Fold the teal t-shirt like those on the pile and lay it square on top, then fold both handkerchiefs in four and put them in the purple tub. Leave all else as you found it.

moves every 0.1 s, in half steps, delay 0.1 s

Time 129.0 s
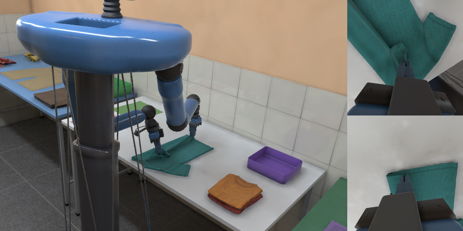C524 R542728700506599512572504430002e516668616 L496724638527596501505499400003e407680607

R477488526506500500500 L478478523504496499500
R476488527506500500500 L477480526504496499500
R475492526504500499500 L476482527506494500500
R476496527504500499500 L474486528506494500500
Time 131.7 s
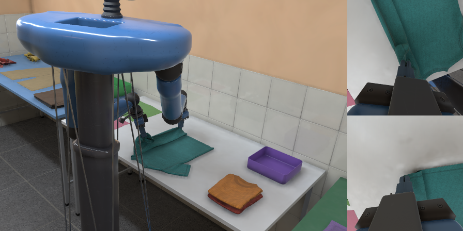C524 R523725720506596527571515431002e510663625 L472714663526596514522508403003e400680603

R489502512 L473506524501488504500
R489506512503500503500 L473510524500488506500
R490506509504500502500 L476512524500490506500
R491508508 L478512523501490504500
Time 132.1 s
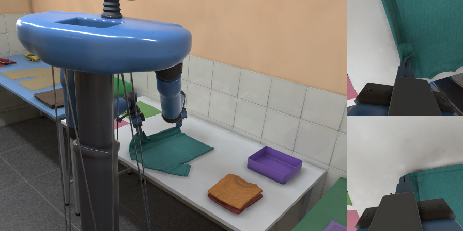C524 R521725722505596529571517431002e509662626 L467716668521596516529510405003e400680604

R493508507 L479512519501492504500
R493504507501500501500 L484512515501492504500
R494504505 L488510511
L491506508501496501500
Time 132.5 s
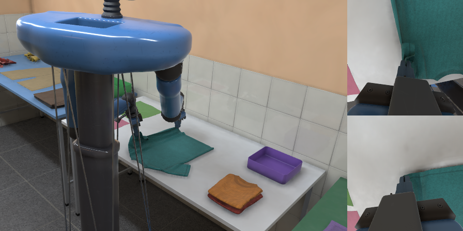C524 R519727724505595530571518431002e509661627 L462719673517597518535511407003e400680604

R499500501 L496502504
hold
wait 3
L500500500
L501500499
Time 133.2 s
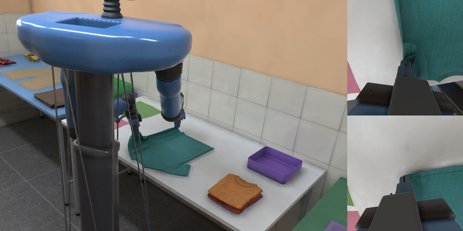C524 R519728725505595530571518431002e509661628 L461719674516597519537512408003e400680604

R502500496501500501500 L504500496
R505500493 L509500492499502501500
R509500492501500501500 L512500486497504500500
R510500491503500503500 L518500481499504499500
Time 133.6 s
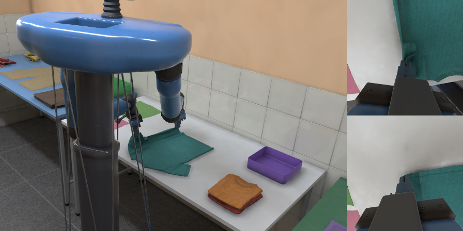C524 R519728724504595531570519432002e509662627 L462720672516597518536511407003e400680604

R512500486 L522502477499506499500
R514500485503502503500 L525502474499506499500
R514500485504502504500 L528500475499508499500
R514502485504500504500 L527500473497510500500
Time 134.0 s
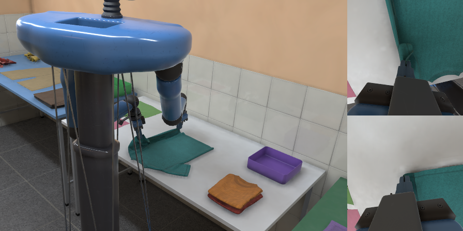C524 R522728721502594533569522431002e510664623 L468720667518597516532510406003e400680604

R515500487506500503500 L527502473497510500500
R515500487504500504500 L528502475499510499500
R514500485504500504500 L527502473499510499500
R514500485505500506500 L527502473499510501500
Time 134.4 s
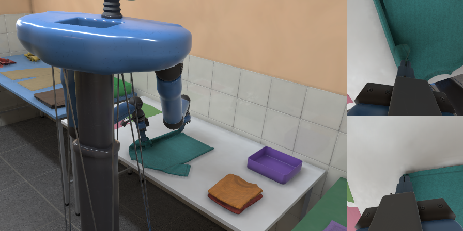C524 R525728718499593536569526432002e512667619 L474720662519597513524508403003e401680605

R515502487505500506500 L527504473499510501500
R515502487504500504500 L527506473499510501500
R515504487503500506500 L525510474499510501500
R513504488504498507500 L524512476499510501500
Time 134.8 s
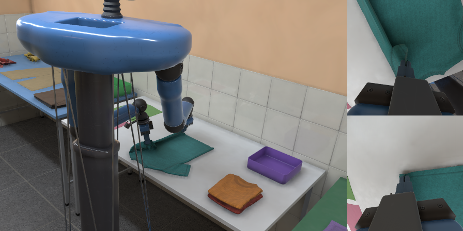C524 R529728715496592539568531433002e513669614 L480722656519598511517508402003e403680606

R514506485503498506500 L524512476499510501500
R514506485503500506500 L524514476499508501500
R512506486504500504500 L523518474499508501500
R512506489504500504500 L521520476499508501500
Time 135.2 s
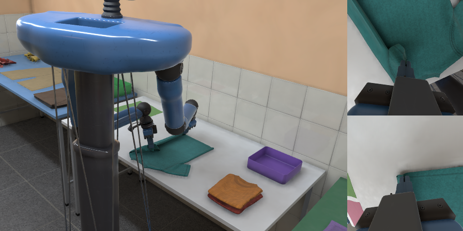C524 R532730712491591541566536434002e515671611 L485725650518598509510507401003e405680607

R510508491504500504500 L521520478500508500500
R510510491504500504500 L518522481500506500500
R509510489504500504500 L515520484499504501500
R506506492503500503500 L512518486499504501500
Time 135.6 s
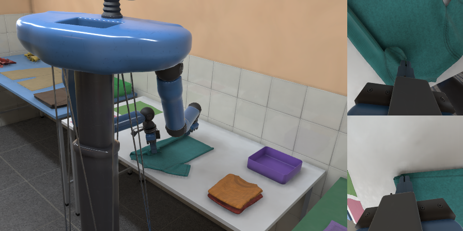C524 R534732709488589544565540436002e516672609 L489730646518598508505507400003e406680607

R504504496501500501500 L508514490
R503504497501500501500 L505508493500502500500
L503504497
hold
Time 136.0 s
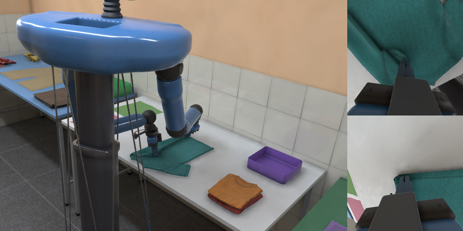C524 R535733708487588545565542436002e516672607 L491733644518598507503507400003e408680608

hold
hold
R503498497 L502500496
R507498493 L505502493
R509500492 L506502492
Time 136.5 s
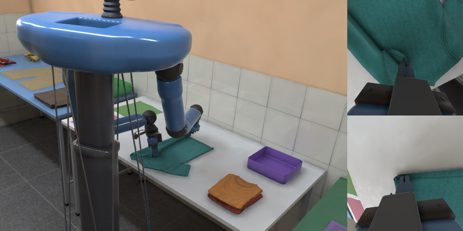C524 R535733708487588545565542436002e516672607 L492733643518598507503506400003e408680608

R507500493 L506502492
R504498496
L501500499
hold
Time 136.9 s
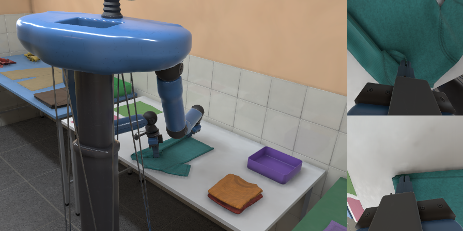C524 R537733707487588545565542436002e516673606 L493733642518598507503507400003e408680608

R500500500
R500500500500500500518 L500500500500500500519
hold
hold
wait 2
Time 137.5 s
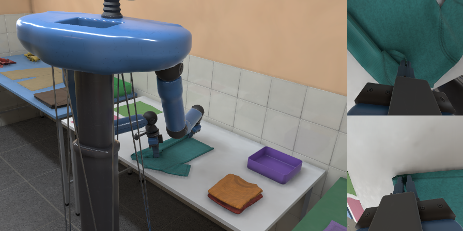C524 R537733707487589545565542436019e516673606 L493733642518598507503507400005e408680608

hold
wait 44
R501498499 L500498497
R506496495 L501498489
R511494488 L501496480
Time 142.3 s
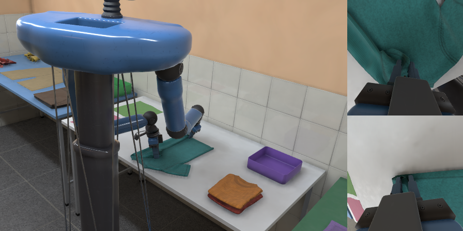C524 R537733707487588545565542436020e517673606 L493733642518598507503506400022e408680608

R518488478 L500494470
R523482474500500500504 L501490462500500500504
R521476473501500499500 L499484466499496496500
R517470474502502496507 L497476479498490491506
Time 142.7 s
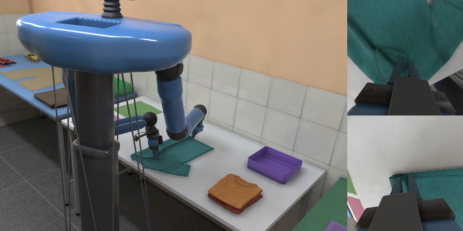C524 R541730703487588545565542436020e517674603 L493732636518598507503507400022e407680607

R510464478500502494500 L496468490496486490500
R507462481502502493503 L497462494495484488500
R507462483502502493500 L499460499496482487500
R505462482502500493500 L499460501496480487504
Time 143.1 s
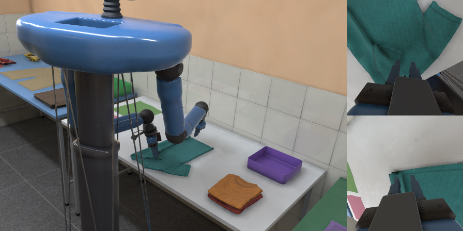C524 R543723698491588546566540436030e516676598 L492725633524597507513504401028e402680605

R507464481500498492500 L497464506496476487500
R507470478496496490500 L495468510498474489500
R505474479496494490500 L494472514499474490500
R504474480498492489503 L491472517499472490503
